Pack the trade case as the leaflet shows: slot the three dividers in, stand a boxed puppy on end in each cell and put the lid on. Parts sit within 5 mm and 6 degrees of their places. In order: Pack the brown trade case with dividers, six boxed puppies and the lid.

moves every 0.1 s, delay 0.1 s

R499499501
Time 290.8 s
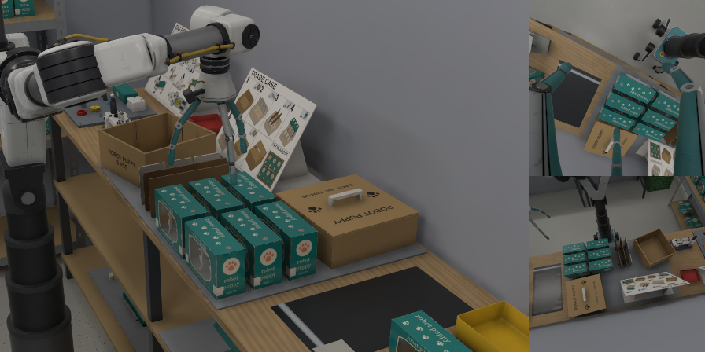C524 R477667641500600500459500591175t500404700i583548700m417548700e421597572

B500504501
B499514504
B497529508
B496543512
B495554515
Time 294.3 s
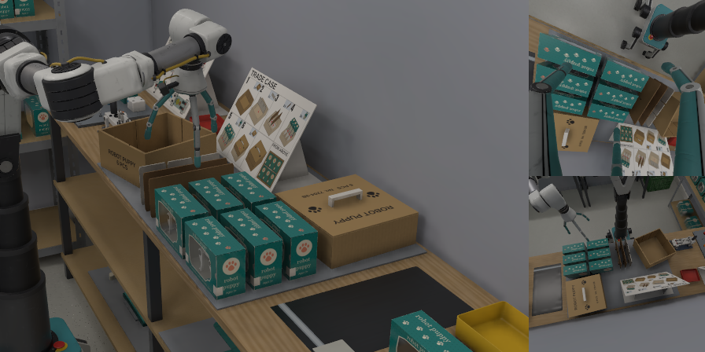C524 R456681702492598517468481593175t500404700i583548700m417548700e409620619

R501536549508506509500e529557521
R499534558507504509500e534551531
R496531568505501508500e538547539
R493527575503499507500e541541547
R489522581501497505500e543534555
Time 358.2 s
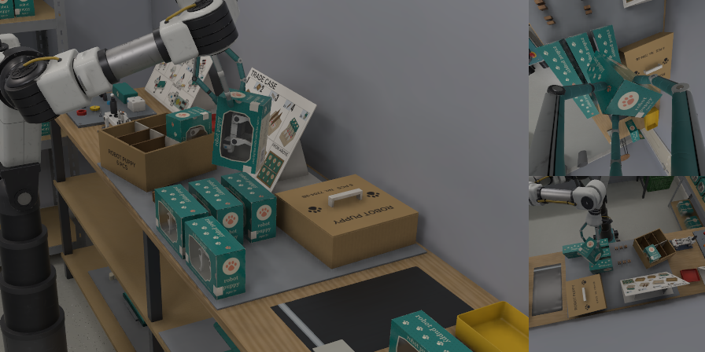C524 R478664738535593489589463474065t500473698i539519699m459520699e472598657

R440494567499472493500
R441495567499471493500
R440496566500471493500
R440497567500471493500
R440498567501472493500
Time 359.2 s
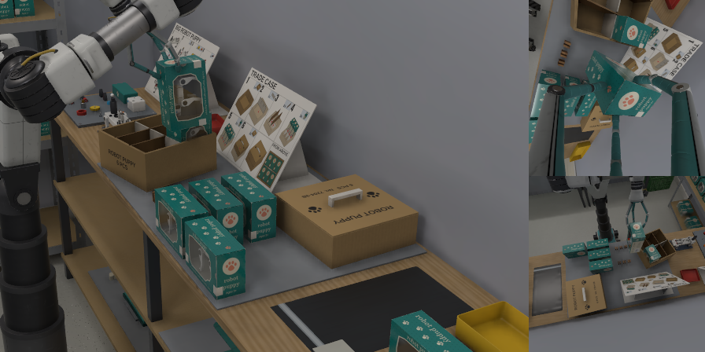C524 R433662794548585523574447541065t500472698i539519699m459521699e452590705

R451499555502476494500
R458499547502479495500t500499500
R469500535502484496500
R478499525502489497500
R487499514501493498500t500501500
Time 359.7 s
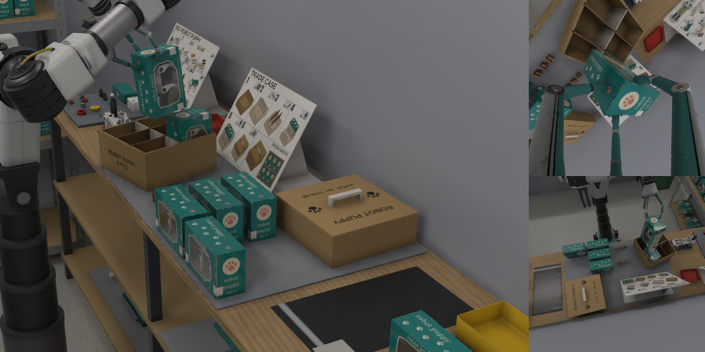C524 R416662814545581538555441559066t500471698i539519699m459521699e440591718

hold
hold
R498499500501500500500
R499499499501500500500
hold
hold
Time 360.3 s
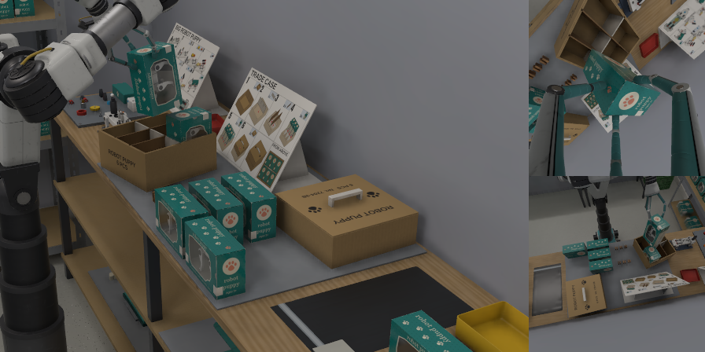C524 R413662817544580541552440561066t500471698i539519699m459521699e438592720

B500503499
B501512496
B503527492
B504542489
B505554486
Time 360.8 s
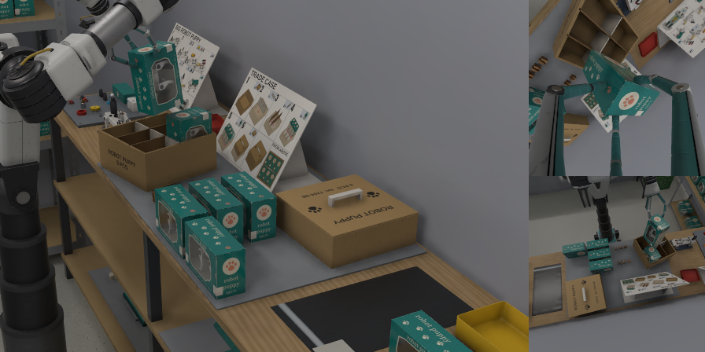C524 R414661819544580541553440560066t500471698i539519699m459521699e436592724

R493501509 B506561484
B507563482
B506561482
B506556484
B505548487
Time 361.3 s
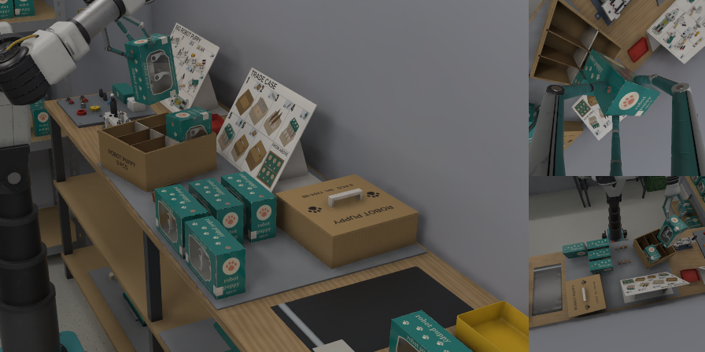C524 R407662847547580537556440558066t500471698i539519699m459521699e425592748

B504536490
B502523493
hold
hold
hold
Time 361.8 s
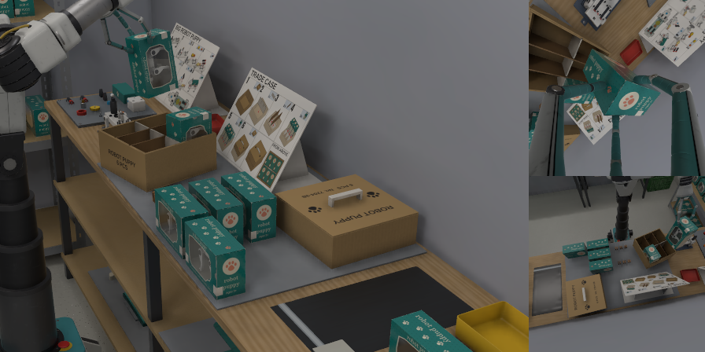C524 R405662860548580536558440556066t500471698i539519699m459521699e422591759

hold
hold
hold
hold
hold
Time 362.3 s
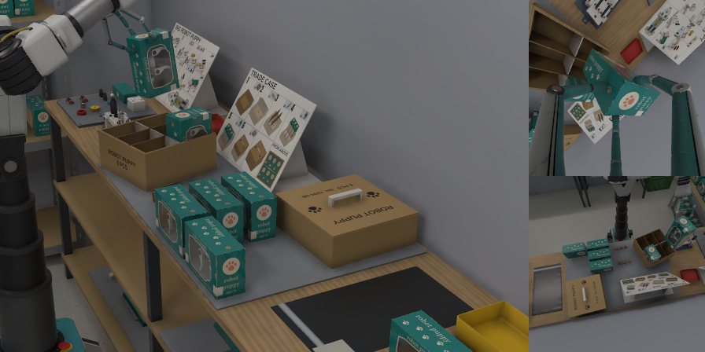C524 R406662858548580536558440556066t500471698i539519699m459521699e421592759

hold
hold
R500504498500501500500 B500500500
R502511498500501501500
R502523498
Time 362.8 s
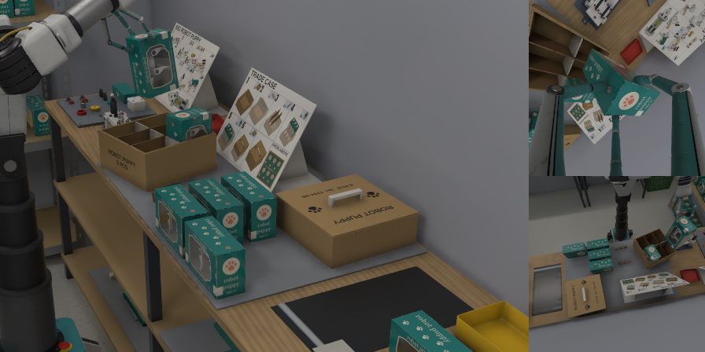C524 R406662859548580536558440556066t500471698i539519699m459521699e421592760

R502532499501501501500
R502537500
R501538500
R500532501
R500525500
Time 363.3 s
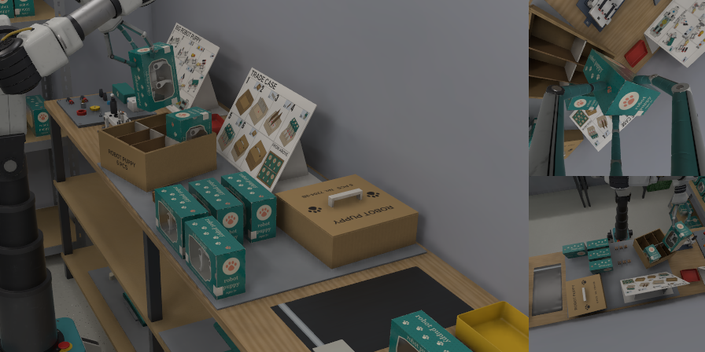C524 R407674858547581536559441555066t500471698i539519699m459521699e423597761

R499514500
R499506499
hold
hold
hold
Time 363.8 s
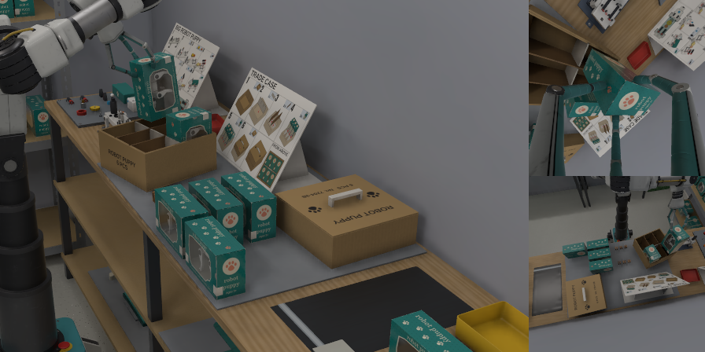C524 R407681859547580536559441555066t500471698i539519699m459521699e423600762

R499499500
hold
hold
R499500500
hold
hold
R499499499
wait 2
R499501500
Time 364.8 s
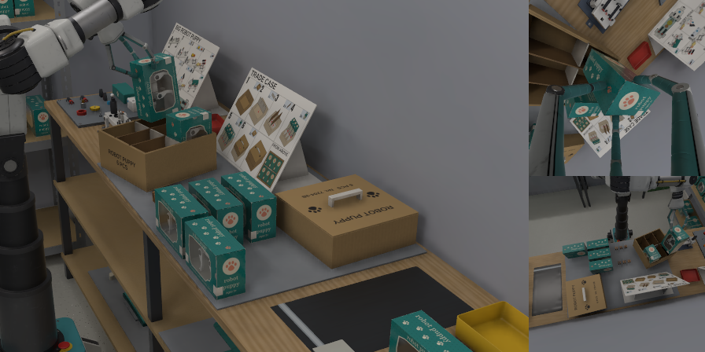C524 R407682859547581536559441555066t500471698i539519699m459521699e423601762

R498504500
R498508500499500499500
R498509500
R497508500
R496506500
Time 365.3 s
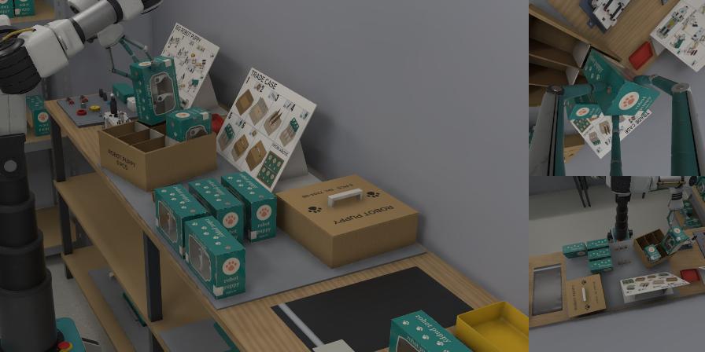C524 R407684859548581535559441555066t500471698i539519699m459521699e423602763

R494504499
R494502497
R496503497501500500500
R499504498501500501500
R504505499500500503500
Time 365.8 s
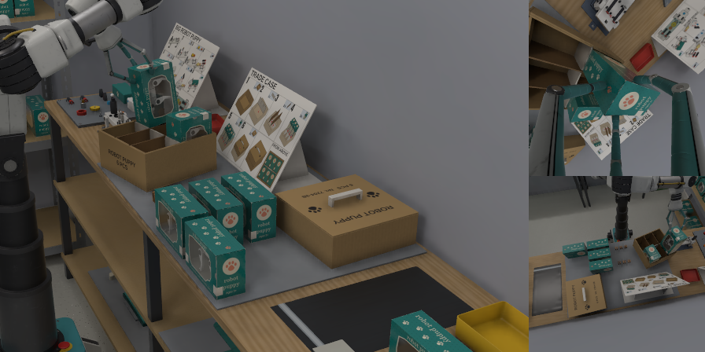C524 R406686858548581535559441555066t500471698i539519699m459521699e422603764

R508504500500500504500
R507503500500500504500
R504501500
hold
hold
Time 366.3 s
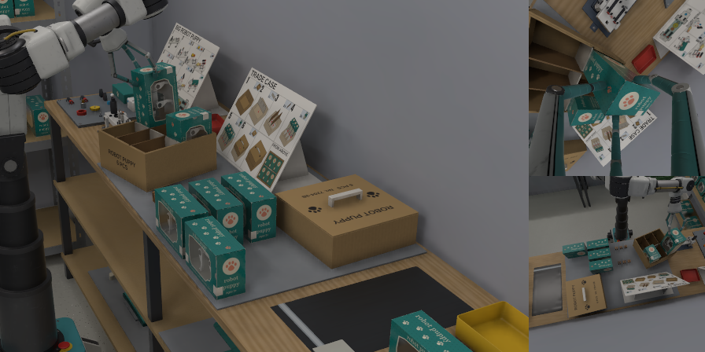C524 R408688858544583535562444555066t500471698i539519699m459521699e425605762

hold
hold
R504504500500500503500
R508511501499500506500
R508523501
R505534500
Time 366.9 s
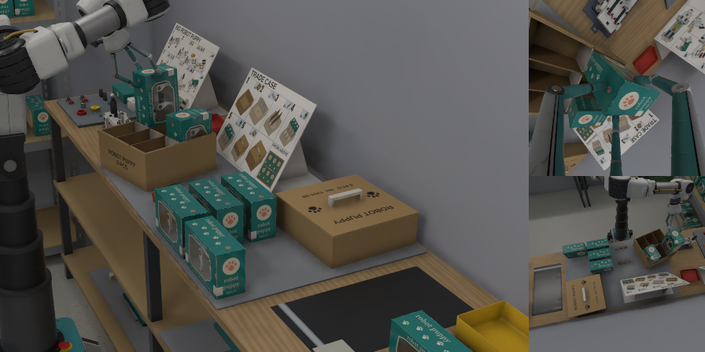C524 R409691858540585535564447555066t500471698i539519699m459521699e427606761

R501541500
R498544500
R498543500
R499539500
R498530500501500500500
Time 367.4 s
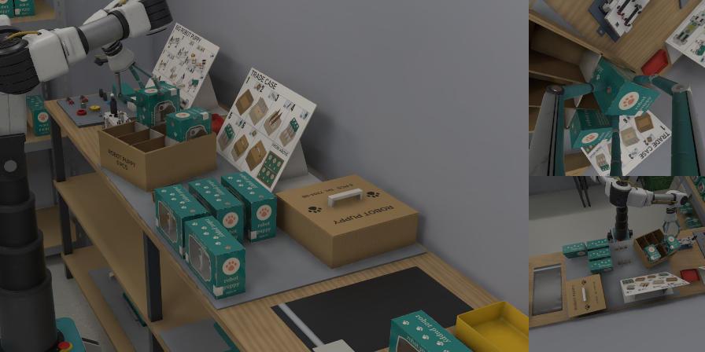C524 R410707859539586534565448556066t500471698i539519699m459521699e428615763

R498521499
R498512499
hold
hold
R499499500
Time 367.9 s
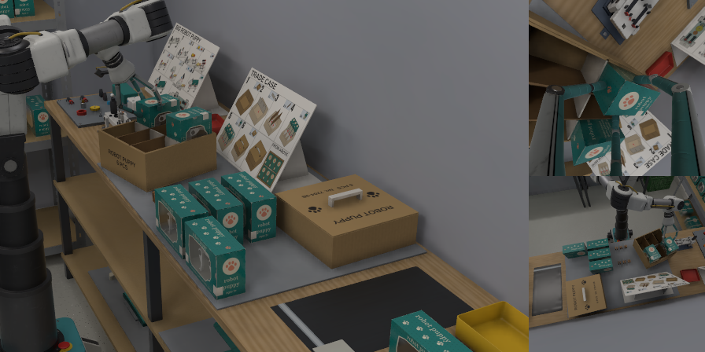C524 R410715859539585535565448555066t500471698i539519699m459521699e428620764

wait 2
Ri485497498m516497498
R499498500t500501500i500500501m500500501
R499498500500500500500t500499500i501501500m499501500
R499496500t500498500i500501500m499501500
R499489500t500497500i500501499m499501499
R499479499t500497500i501502500m499501500
R499463499t500486501i506506500m494506500
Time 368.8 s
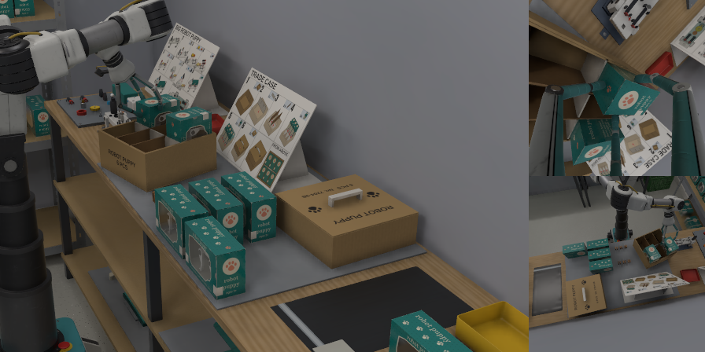C524 R410714859539585535565448555071t500469698i542520700m456522700e428620764

R500450496500501501500t500490501i502505500m499503500
R505446481502505505500t500488501i504505500m496504500
R512452462504509510500t500489500i505504500m495504500
R520468439507515515500t500491500i503502500m496503500
R526484422509519520500i500501500m500501500
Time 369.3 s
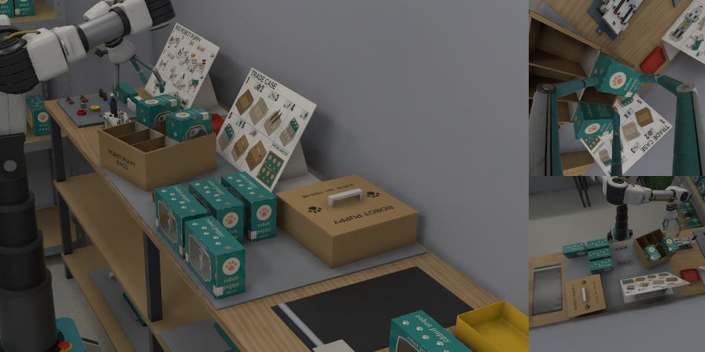C524 R412697854536586535569450552094t500451699i548527700m451528700e432611757

R529496412510522522500i497499500m503499500
R530502408510523524500m504498500
R530504407510523524500m504498500
R529504408510523524500
R528506408509523524500
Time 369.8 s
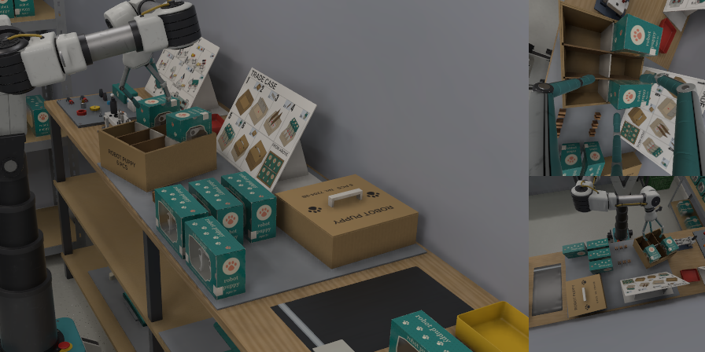C524 R422694822521590539592469523094t500447699i547527700m453527700e451615717

R528506409509523524500
R528507409508523525500
R529508409507523525500e460531372
R529509409505523526500e448527382
R529510410504522526500e439521394
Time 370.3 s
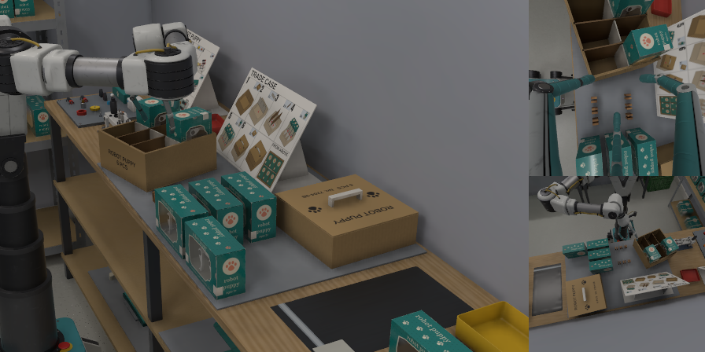C524 R433697785504588547599501490093t500447699i547527700m454527700e448628665

R529511410503522526500
R529512410503521526500
R529513410502521527500
R529514410501521527500
R529514410500521527500
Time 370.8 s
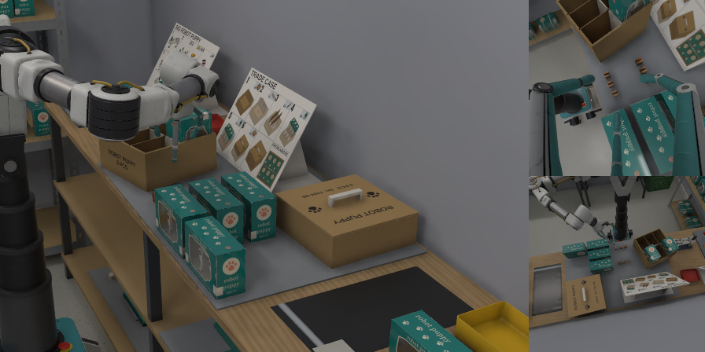C524 R445701749487584552585536462093t500447699i547527700m454527700e424635628

R529514410500521527500
R529515410500520527500
R527517413501519527500
R523524426501517523500
R518531442500514518500
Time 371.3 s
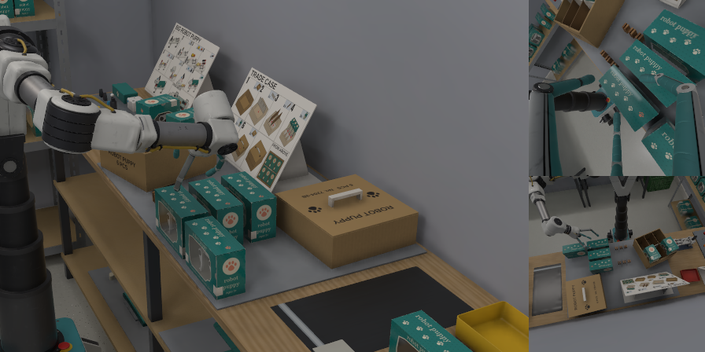C524 R456707713472576559552563443093t500447699i547527700m454527700e407636616

R510533463499509511500
R505529480
R501519492
hold
R499502500500500500500
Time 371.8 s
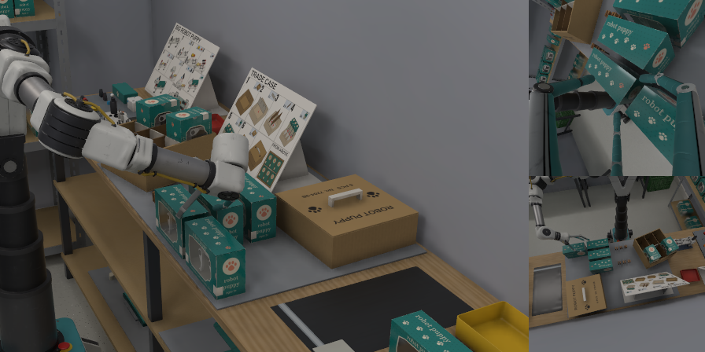C524 R461718698467571563533571437093t500447699i547527700m454527700e407637616

hold
hold
hold
R496506505
R495513510
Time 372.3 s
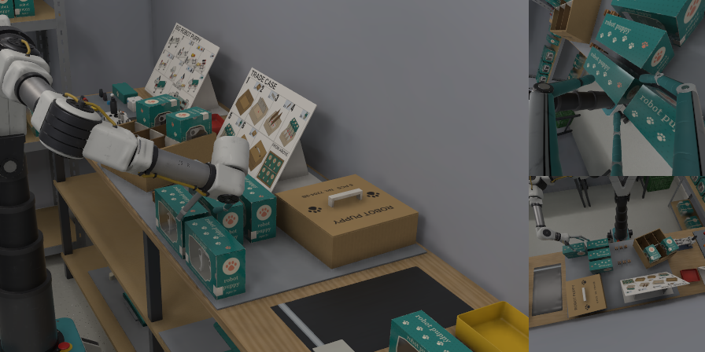C524 R461719698467570563533571438093t500447699i547527700m454527700e407638616

R492523514
R492528516
R491528515
R492524513
R495515508
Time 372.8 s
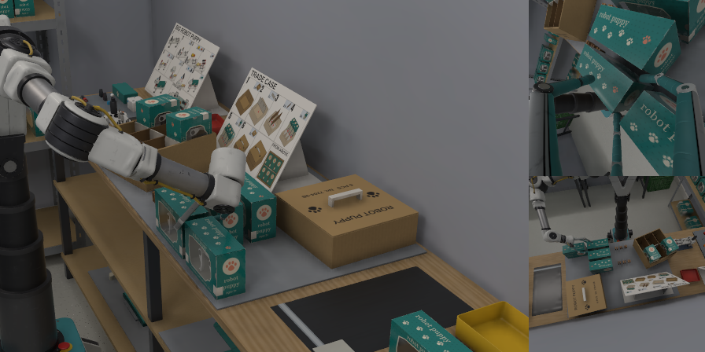C524 R458729703467570563533571438093t500447699i547527700m454527700e410640618

hold
R498502502
hold
hold
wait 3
R498498501
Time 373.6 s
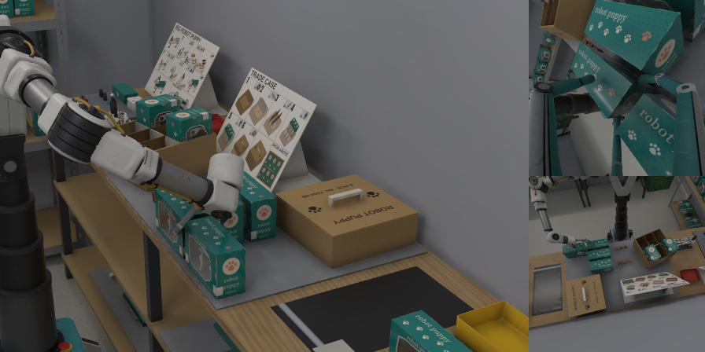C524 R458732704467570563533571438093t500447699i547527700m454527700e411641619

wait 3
Rt500506500i495497500m505497500
Rt500511500i491494500m510494500
Rt500512500i490494500m510494500
R499499501t500512500i500501500m499501500
Rt500512500i500502500
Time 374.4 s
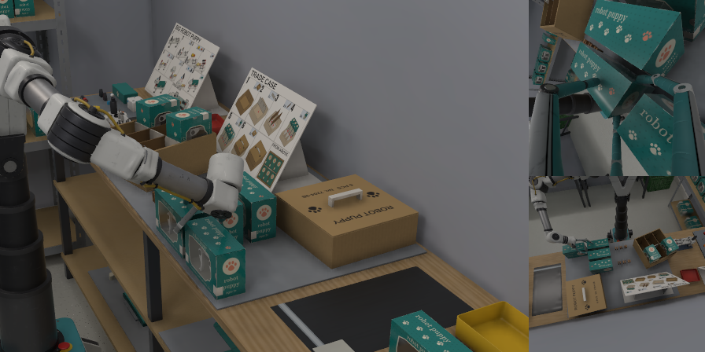C524 R458732704467571563533571437077t500460699i542523700m458523700e411641619

Rt500502499i493497499m508497499
Rt500501499i487493499m513493499
R498498501499500499500t500501499
R497491504497500499500t500504499i487494498
R495481508495500497500t500506499i487494498m513495498
R491467515490500495500t500506499i485493498m515495498
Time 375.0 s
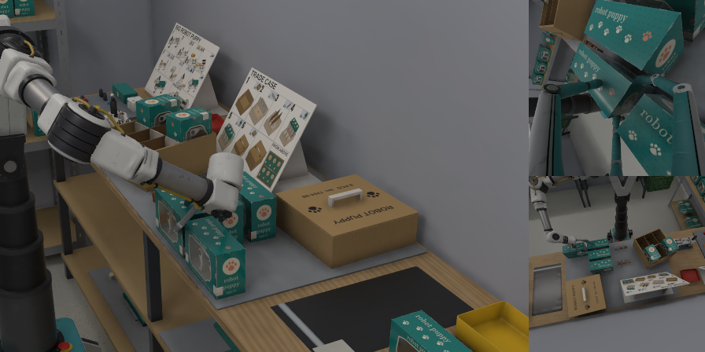C524 R458732704467571562533570437073t500464699i541522700m459522700e411641619

R487455522485500492500t500506499i484493498m517494498
R482446532476500488500t500506499i482492497m519493497
R478445539468499484500t500505499i479492497m521493497
R479454538461500480500t500505499i477492496m522493496
R484462532458500478500t500505499i475492496m524493496
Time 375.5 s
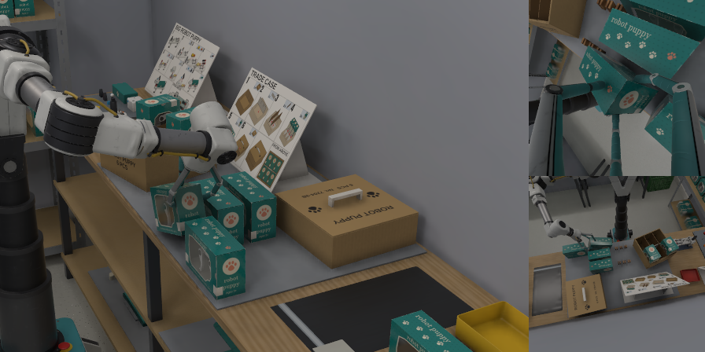C524 R453717712476587544540550423068t500470698i541519700m460520700e410637618

R492456521462501479500t500506499i473493495m526493495e555489545
R497442513469501482500i472493495m527493495e549483545
R498425507477501487500m528493495e538475538
R496416507483500490500t500503499i476491495m524489495e530470535
R492416519487494492500e530462541
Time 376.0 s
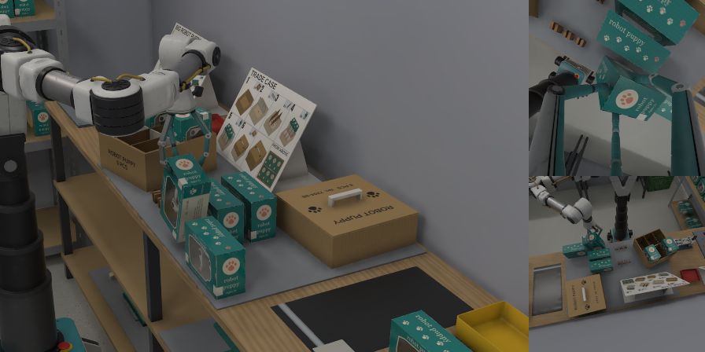C524 R451698718501600498546498411063t500475697i540518700m460520699e429632634

R488423535489487492500e530448551
R483441557491477492500t500504499i476494496m525493496e530439564
R479459574492469491500m525494496e526434572
R476475584494464492500i477494496e520439578
R475482587495462492500e515450581
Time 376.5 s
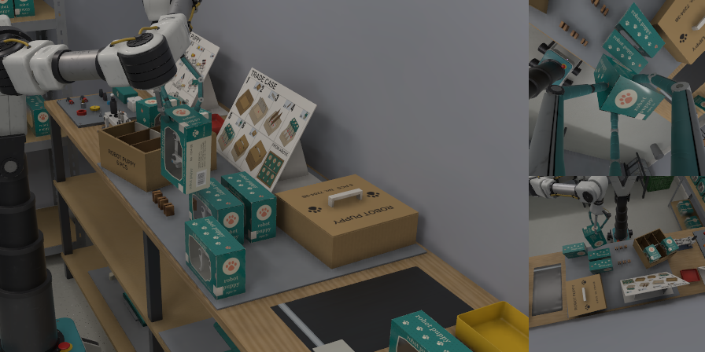C524 R448671732515598486562479424062t500474696i540516699m459517699e442612656

R475486588497462492500e511464580
R475487588498461492500i476494496m525494496e507475578
R475489588499461491500e503481575
R475490588500461491500e499486571
R475492588501461491500e496490566
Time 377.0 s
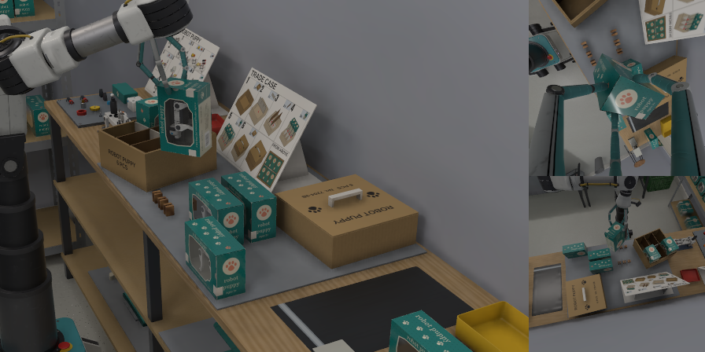C524 R440665768532594493588467466062t500475696i540516699m460518699e447595691

R476493588502461491500m526494496e494494561
R476495587502461491500e493498556
R477496587503461491500e492501551
R478497585504461491500e492505546
R479499582504462492500e493508540
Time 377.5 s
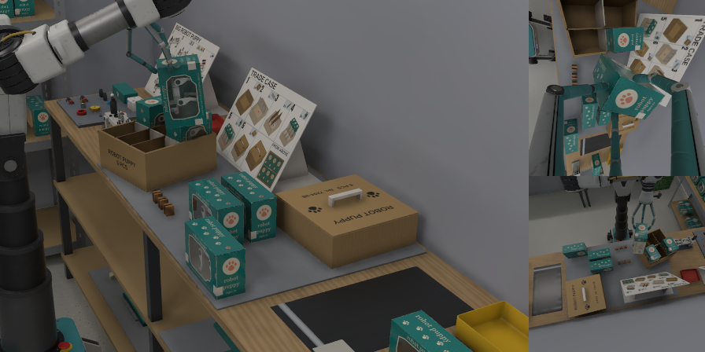C524 R431663804541590514589457515062t500475696i540516699m460518699e444592717

R482499574504466493500
R484499563504471494500
R488498548503478495500m526494495
R491499534503485496500
R495499519502491498500
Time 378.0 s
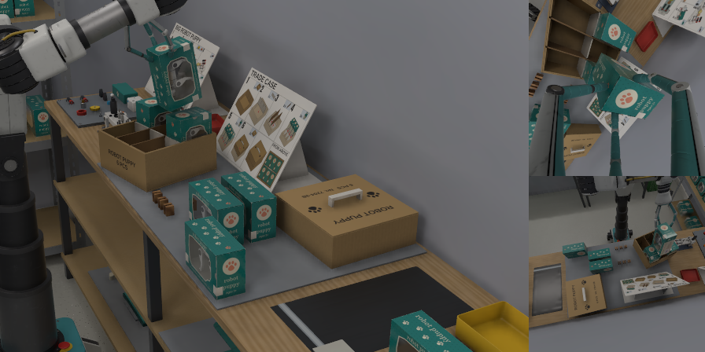C524 R424662834538585535570448549062t500475696i541516699m460519699e441595732

Rt500503500i475495496
R498498503
R498498501501499499500
hold
hold
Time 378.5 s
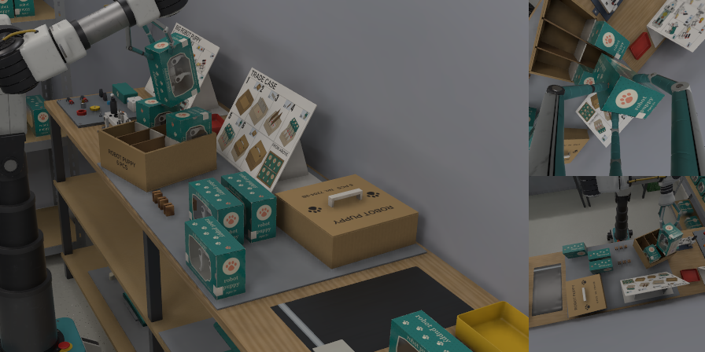C524 R423662839537584540565447554062t500475696i541516699m460519699e441596734

hold
R500499500498501503500
R501499501495501507500m526494495
R502504502493501509500
R503512503493501510500
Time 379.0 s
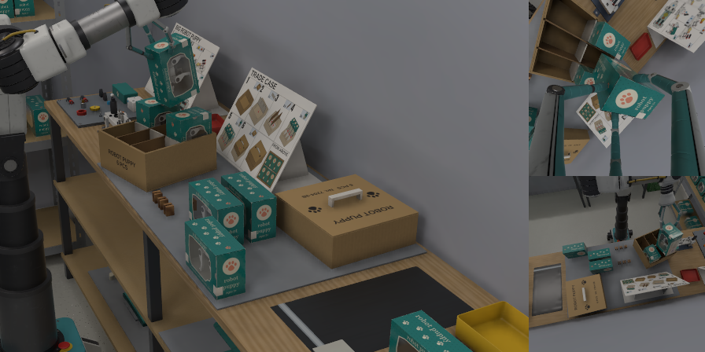C524 R423662839535586538566449555062t500475697i541516699m460519699e441597734

R502526503495501507500
R501538503
R500543502
R499540502
R499531502
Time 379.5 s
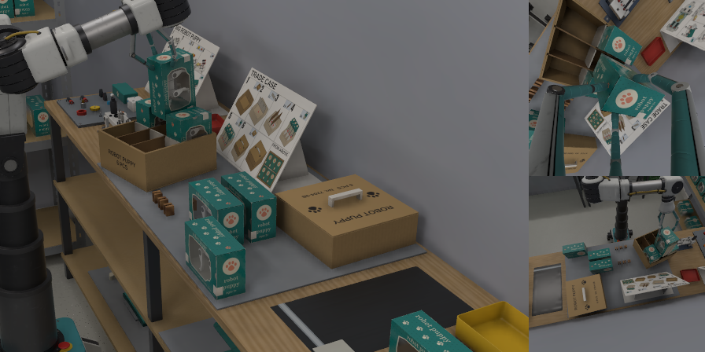C524 R424673840527591532571459557062t500475697i541516699m460519699e442604736

R498523501
R498515500i475496495
R498509498
R497505497
R496503496
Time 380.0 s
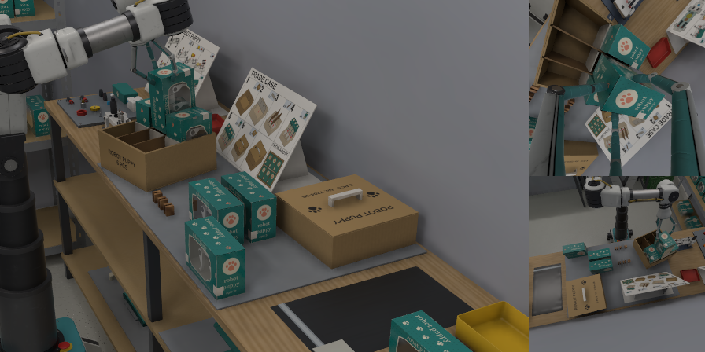C524 R424683840527591532571459557062t500475697i541517699m460519699e443609737

R496503498499500500500
R497504501498500500500m526495495
R498505506497500500500i474496496
R499505509496500500500
R500503508m526494495
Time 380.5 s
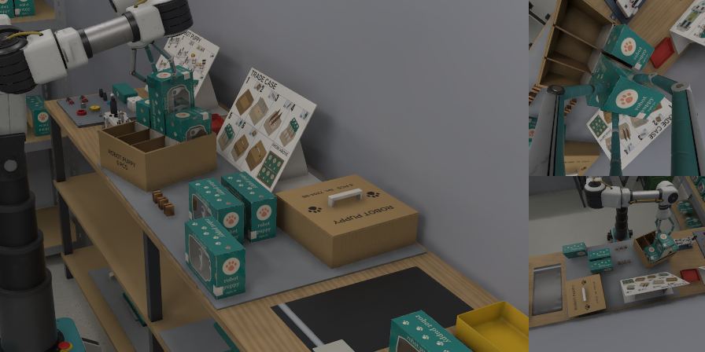C524 R424685839527592530571460558062t500475697i541517699m460519699e443610738

R499501505498500500500
R499499502
hold
hold
hold
R500503506497500501500
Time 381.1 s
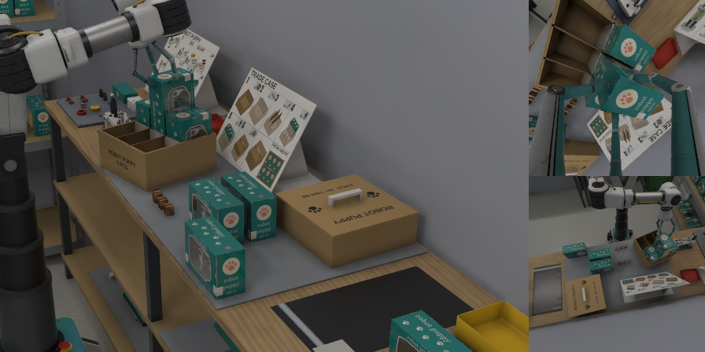C524 R424686841526593527572462559062t500475697i541517699m460519699e442611741

R501510510494500502500
R500521510
R500531507
R499538503
R498541501
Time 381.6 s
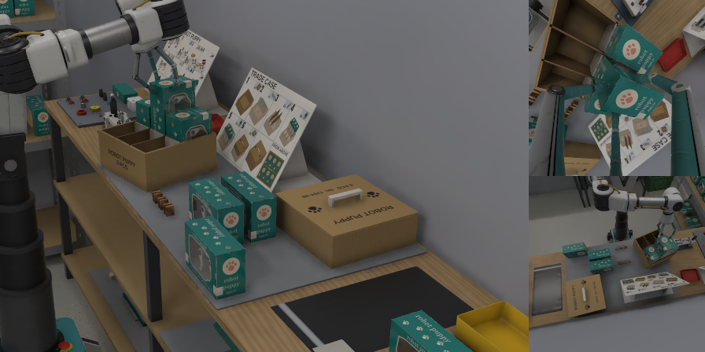C524 R424694843524595522572467561062t500475697i541517699m460519699e441614745

R498539500
R498535500
R498527500
R498519500
R498510500m527495495
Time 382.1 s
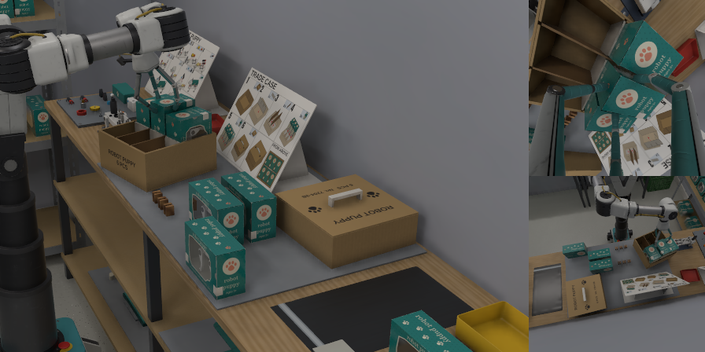C524 R424708843524594522572467561062t500475697i541517699m460519699e441622747

hold
R499502500
Rm526493495
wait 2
R499500501499500500500t500501499i486498498m513496498
Rt500501500i500500501m500500501
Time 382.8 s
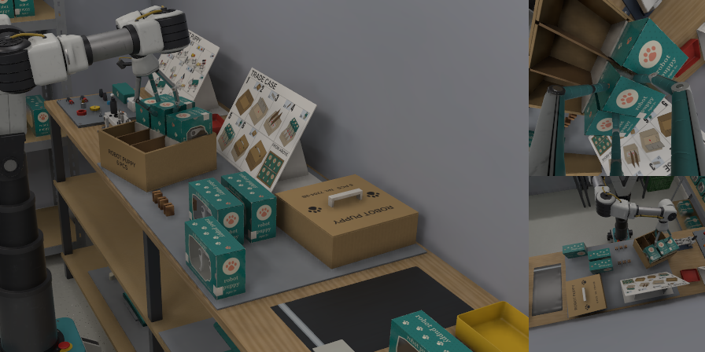C524 R424710843525594522572467561062t500476696i541517699m461520699e441623747

Rt500499500i501500500m499501500
Rt500498501i501501500m499500500
Rt500497500i502501499m498501499
R499498500t500497500i503502500m497501500
R499490500t500485501i507507500m492505500
R499479500t500480502i510511500m489508500
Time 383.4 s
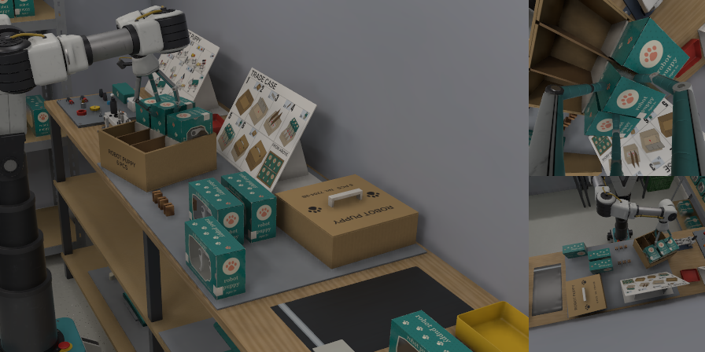C524 R424710843524595522572467561067t500472697i542518699m459522699e441623747

R499462500t500484502i509511500m489508500
R500449497500501501500i502504500m497503500
R505446481502505503500t500493501i502502500m497502500
R511453461503509507500t500493500i501500500m499501500
R519469438505514511500t500495500i499500500m501500500
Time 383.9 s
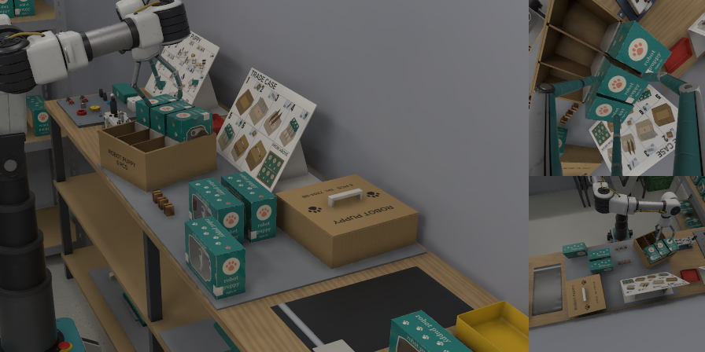C524 R425696842524595522573468560099t500450699i551529699m448530700e442616744

R526485422507518513500i497499500m503499500
R529497412508521515500i496498500m504498500
R529503408508522516500i497498500m503498500e520519386
R528505407508522516500m502498500e509522382
R528505407507521516500e497524382
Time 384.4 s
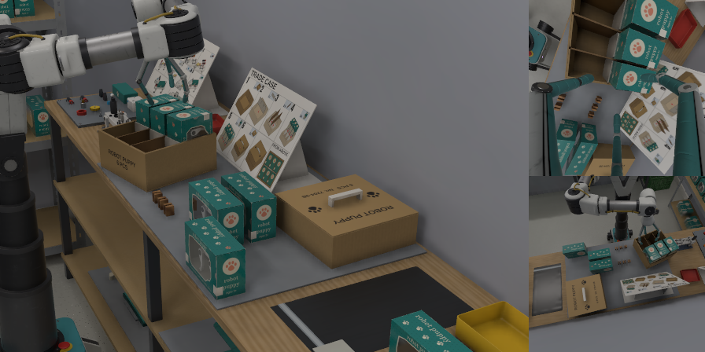C524 R434689813513595527590477538098t500445699i548528699m451529700e453618709

R527505408507521516500e485526381
R528505409507521517500e473526384
R528505409507522517500e461524388
R528507408506522517500e451522395
R528508408505521517500
